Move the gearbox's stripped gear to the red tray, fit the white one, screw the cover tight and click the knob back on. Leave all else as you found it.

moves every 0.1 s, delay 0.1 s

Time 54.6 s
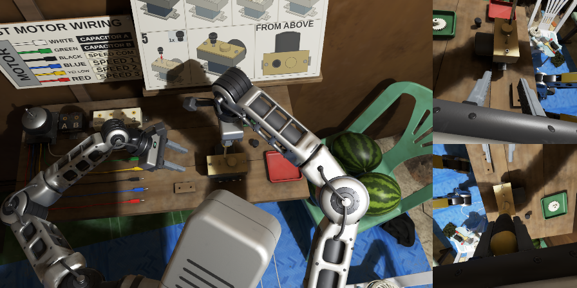C566 R507711347498600500498500600029e557671296 L477750347573568494492500400046e382729307

R520499502500555500500
R519499501500555499500
R516501500500555499500
R512501501500555500500
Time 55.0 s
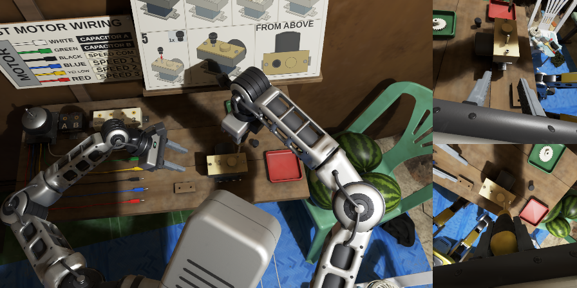C566 R515711348499600501573500568029e562668293 L477750347573568494492500400046e382729307

R508505501500555500500e501491494
R504509500500555500500e499491494
R501516499500555500500e498494497
R500520500500551500500e498497499
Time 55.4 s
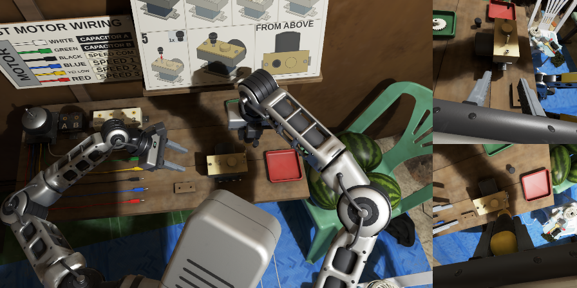C566 R519713348500600502600500492029e563664290 L477750347573568494492500400046e382729307

R500517500500532500500
R500511499500507500500
R500505500500478500500
R501504500500456500500
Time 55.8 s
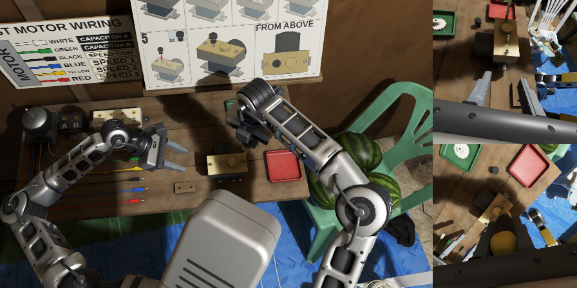C566 R519720348501600502585500448029e563664290 L477750347573568494492500400046e382729307

R501504501499446500500
R501503501499444500500
R501503501500444500500
R501503500500444500500e505509503
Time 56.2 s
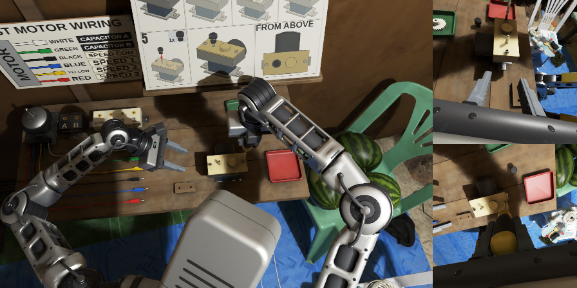C566 R519720348500600502598500518029e566668292 L477750347573568494492500400046e382729307

R501503501500444500500
R500503501500444500500
R501503501500444500500
R500503501500444500500
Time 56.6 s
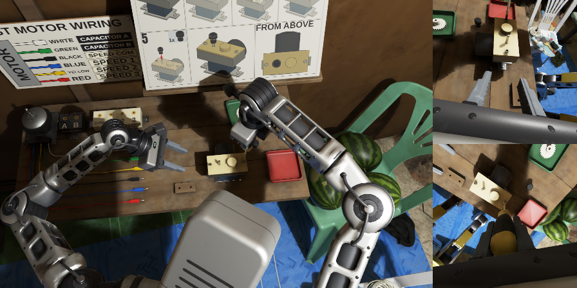C566 R519720348499600501553500585029e567672293 L477750347573568494492500400046e382729307

R500503502500444500500
R500503502500444500500e499507504
R500502501500444500500
R499502501500444500500
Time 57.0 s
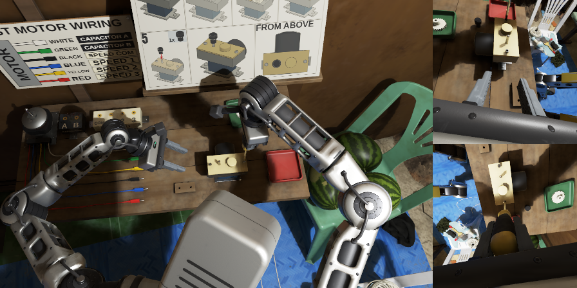C566 R519720348498600500473500596029e568676295 L477750347573568494492500400046e382729307

R499503501500444500500
R499503501500444500500
R500503500500444500500
R500502500500444500500e500505502
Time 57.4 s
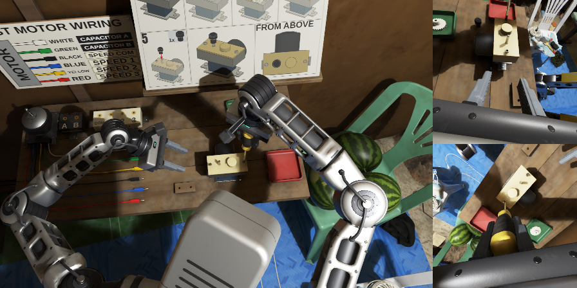C566 R519720349499600499410500545029e567679297 L477750347573568494492500400046e382729307

R500503500500444501500
R500503500500448500500
R500503500500467500500
hold
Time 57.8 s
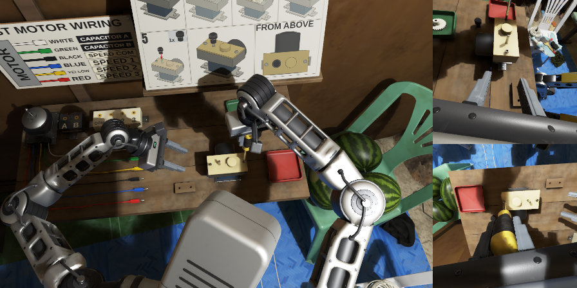C566 R519720348500600499406500466029e567681298 L477750347573568494492500400046e382729307

hold
R500503501500499500500
hold
hold
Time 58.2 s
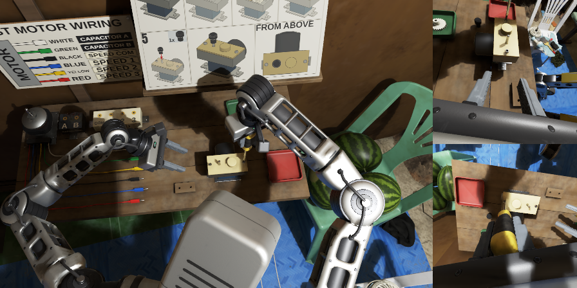C566 R519720348501600499410500456029e567682298 L477750347573568494492500400046e382729307

R500498500
R500495500500504500500
R500494500500525500500
R500497500500547500500e501492496
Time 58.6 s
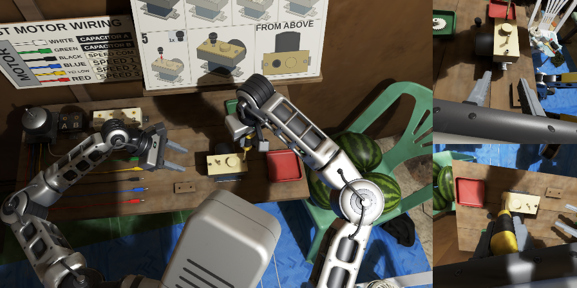C566 R519719348501600498409500458029e566681298 L477750347573568494492500400046e382729307

R501500501500557500500
R501500500500559500500
R501499500500560500500
R501499500500559500500
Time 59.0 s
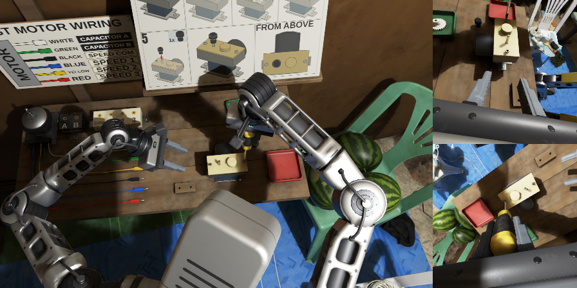C566 R519719349499600498406500535029e567678297 L477750347573568494492500400046e382729307

R501500500500559500500
R500500500501559500500e501490495
R500500499500560500500
R500499499500560500500
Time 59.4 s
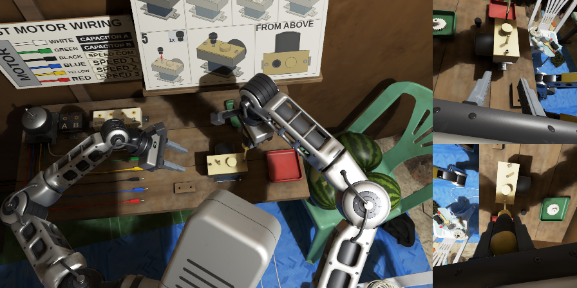C566 R519719349499600500469500595029e567675295 L477750347573568494492500400046e382729307

R501500500500559500500
R500499500500559500500e498489494
R500500499500559500500
R500500499500559500500
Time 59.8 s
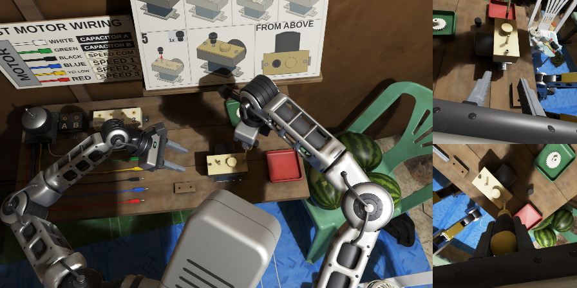C566 R520719348499600501555500583029e567671293 L477750347573568494492500400046e382729307

R500500499500560500500
R500499500500560500500
R499499500500559500500e492487495
R499500500500559500500
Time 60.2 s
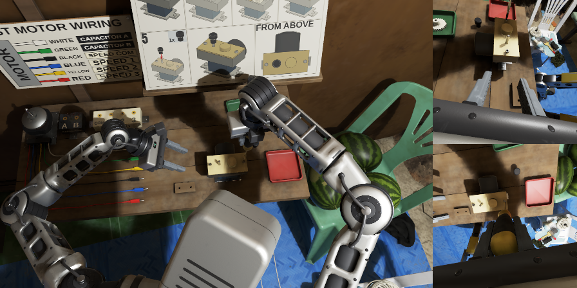C566 R520719348500600501600500509029e565667291 L477750347573568494492500400046e382729307

R499500500500559499500
R500500500500559500500
R499499500500559500500
R499500500500556500500e489489495
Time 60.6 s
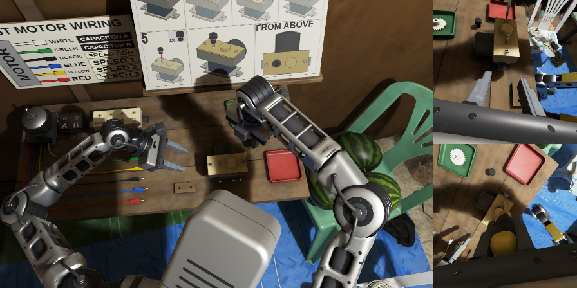C566 R519719348501600501569500428029e561662290 L477750347573568494492500400046e382729307

R500504500500535500500
R500507500500508500500
R500505500500477500500
R501503500500453500500
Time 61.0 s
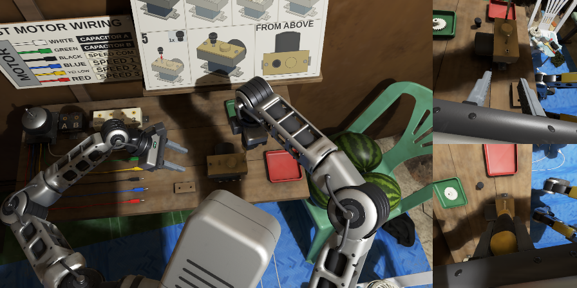C566 R519720348502600500525500403029e559660289 L477750347573568494492500400046e382729307

R501503500500442500500
R501503500500439500500
R501503500500439500500
R501503500499440500500e508510503
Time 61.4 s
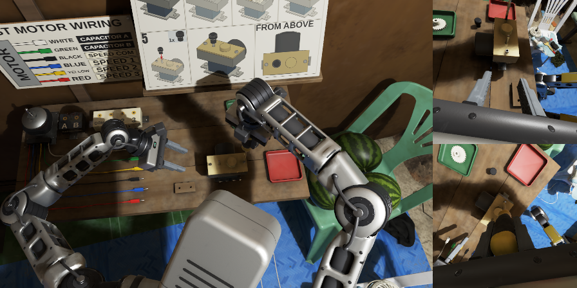C566 R519720348501600502586500449029e563664290 L477750347573568494492500400046e382729307

R501503501499440500500
R501503501500439500500
R501503501500439500500
R501503501500440500500
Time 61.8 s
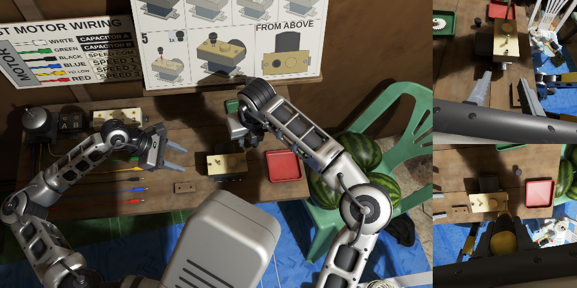C566 R519720348500600502594500535029e566669292 L477750347573568494492500400046e382729307

R501503501500440500500
R501503501500439500500e503509504
R500503501500439500500
R500503501500440500500
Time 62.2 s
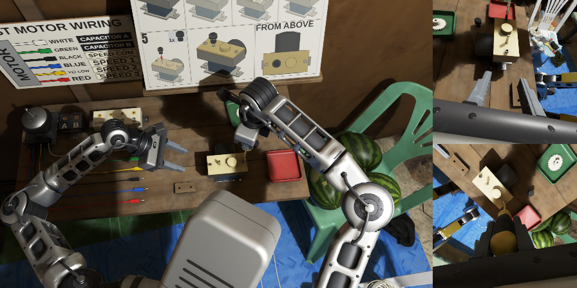C566 R519720348499600501530499595029e568673294 L477750347573568494492500400046e382729307

R500503501500440500500
R500503501500439500500
R500503501500439500500
R500503501500440500500e499506503
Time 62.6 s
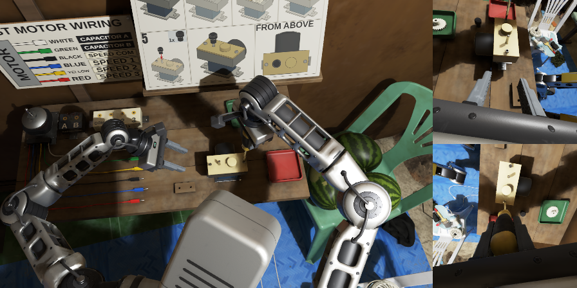C566 R519720348499600500445500583029e568677296 L477750347573568494492500400046e382729307

R499503500500440500500
R499503500500439500500
R500503500500439500500
R500503500500444500500
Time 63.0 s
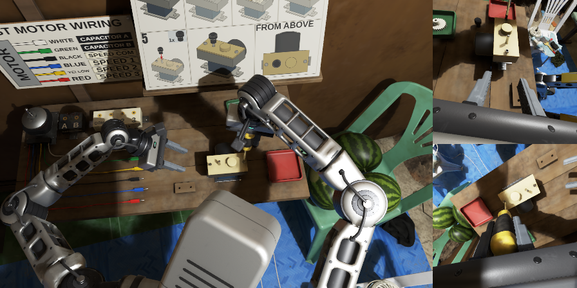C566 R519720348500600499400500508029e567680297 L477750347573568494492500400046e382729307

R500503500500465500500
R500503501500487500500
hold
hold
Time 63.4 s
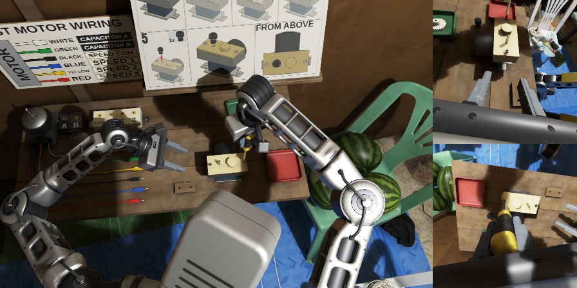C566 R519720348501600499410500457029e567682298 L477750347573568494492500400046e382729307

R500498500500499500500
R500495500500503500500
R500495500500524500500
R501497500500547500500e501492496
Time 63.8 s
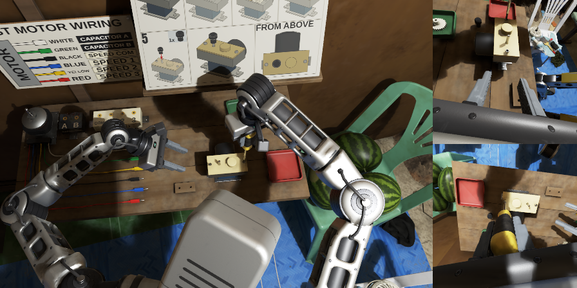C566 R519719348500600499407500463029e567681298 L477750347573568494492500400046e382729307

R501499501500557500500
R501500500500559501500
R500500500500560501500
R501500500500560500500
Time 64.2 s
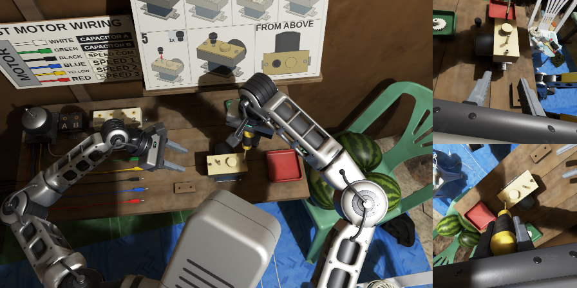C566 R519719348499600499411499545029e567678297 L477750347573568494492500400046e382729307

R501500500500559500500e500490496
R500499500500559500500
R500499500500559500500
R500500499500559500500
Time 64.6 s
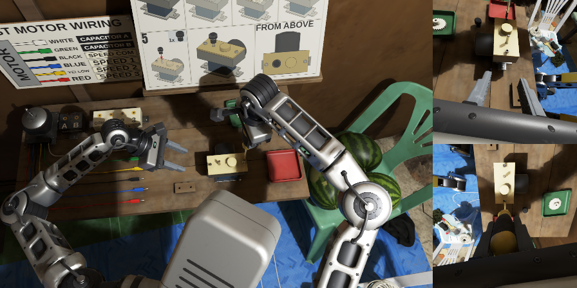C566 R519718348498600500480500598029e567675295 L477750347573568494492500400046e382729307

R500500499500559500500
R500499499500560500500e497489495
R500500500500560500500
R500500500500559500500
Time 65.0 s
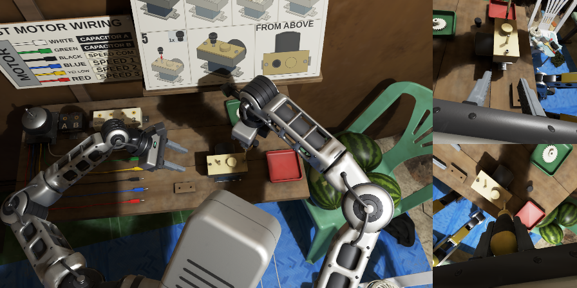C566 R519718348499600501564500577029e567671293 L477750347573568494492500400046e382729307

R500500499500559500500
R500499499500559500500e494488495
R499499500500559500500
R499500500500560500500
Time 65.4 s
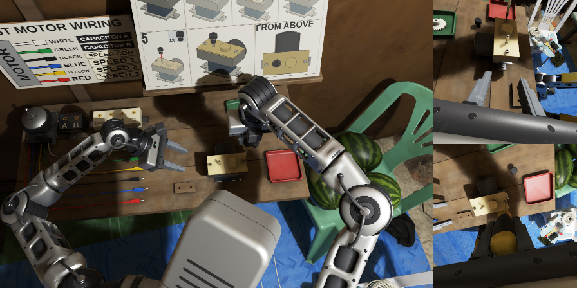C566 R519718348500600502600500498029e565667291 L477750347573568494492500400046e382729307

R500500500500560500500
R500499500500559500500e490488495
R499500500500559500500
R499500500500555500500
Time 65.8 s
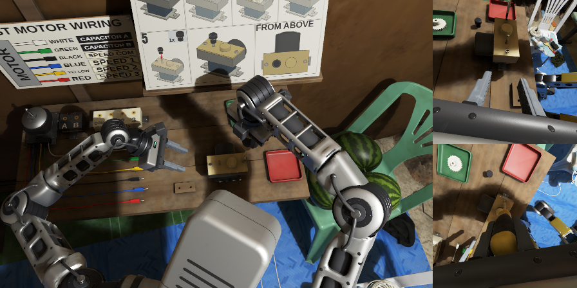C566 R519718348501600501561500420029e561662289 L477750347573568494492500400046e382729307

R500504500500534500500
R500507500500508500500
R500505500499477500500
R501504500499453500500
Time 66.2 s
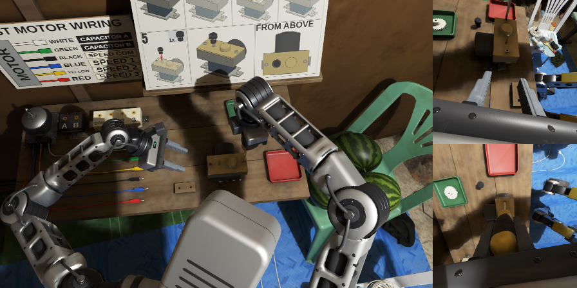C566 R519720348502600500530500404029e559660288 L477750347573568494492500400046e382729307

R501503500500442501500
R501503500500440500500e510509503
R501503500500440500500
R501503500500440500500
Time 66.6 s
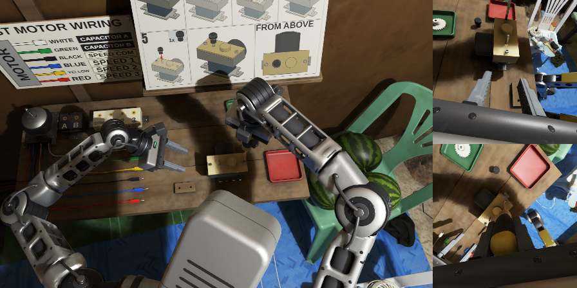C566 R519720348501600501591500459029e563664290 L477750347573568494492500400046e382729307

R501503500500440500500
R501503501499439500500
R501503501499439500500
R501503501500440500500e505509503
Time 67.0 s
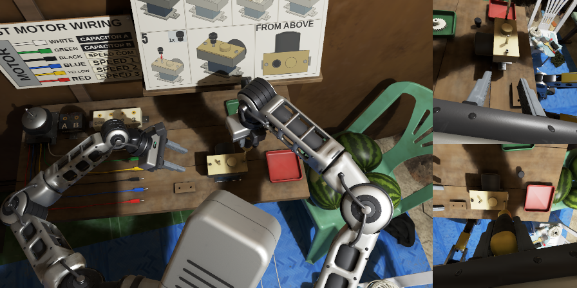C566 R519720348500600501589499546029e566669292 L477750347573568494492500400046e382729307

R501503500500440500500
R500503501500440500500
R500503501500440500500
R500503501500440500500
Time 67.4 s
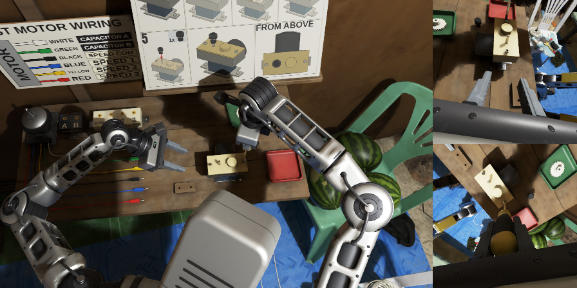C566 R519720348499600501520499598029e567673294 L477750347573568494492500400046e382729307

R500503501500439500500
R500503501500439500500e500507503
R500503501500440500500
R500503501500440500500
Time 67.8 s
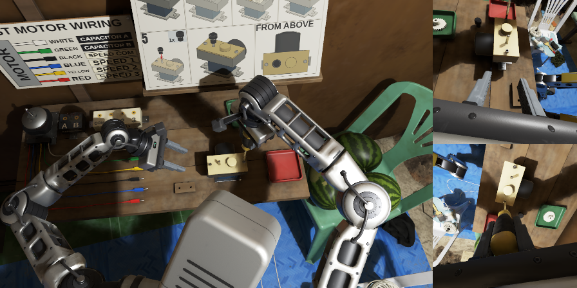C566 R519720348499600500436499576029e568677296 L477750347573568494492500400046e382729307

R500503501500440500500
R500503500500440500500
R500503500500439500500
R500503500500443500500
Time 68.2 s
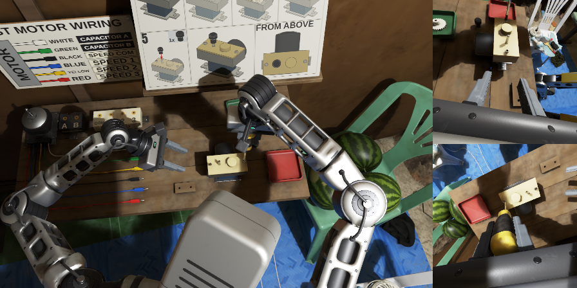C566 R519720348500600499400500498029e567680297 L477750347573568494492500400046e382729307

R500503500500465500500
R500503500500487500500e500499500
hold
hold
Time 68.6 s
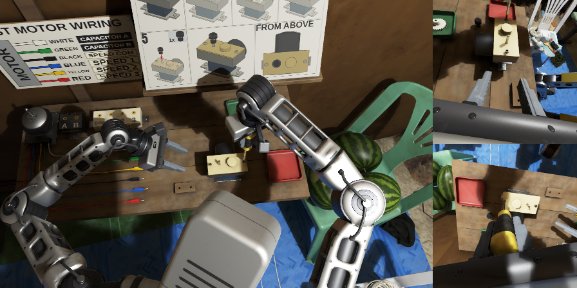C566 R519720348500600499410500456029e567681298 L477750347573568494492500400046e382729307

R500498501
R500495501499504500500
R501495500500525501500
R501498500501547500500
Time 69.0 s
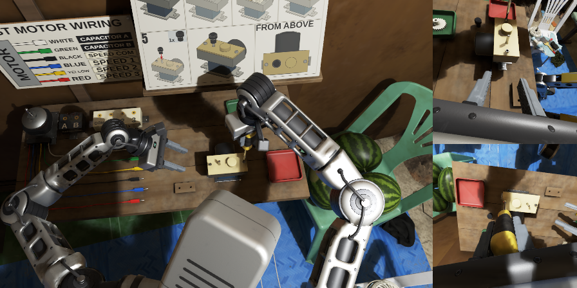C566 R519719348500600498407499463029e566681298 L477750347573568494492500400046e382729307

R501499500500557500500 L500500500
R500499500500559500500
R501499500500559500500e501491496
R500500500500559501500
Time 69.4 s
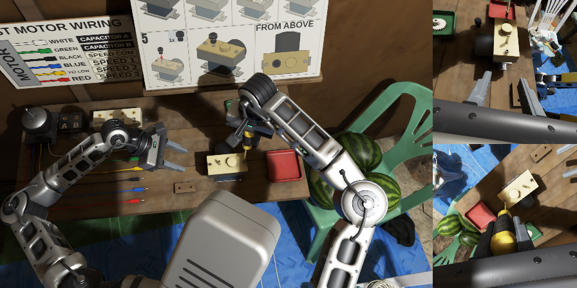C566 R519718348499600499411500545029e567679297 L477750347573568494492500400046e382729307

R500500500500560501500
R500500499500560500500
R500499499500559500500
R500499499500559500500e498489496
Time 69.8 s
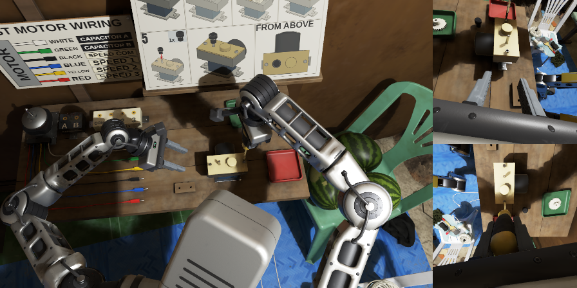C566 R519718348498600500480499598029e568675295 L477750347573568494492500400046e382729307

R500500500500559500500
R500500500500559500500
R500500500500559500500
R500500500500560500500e495488495
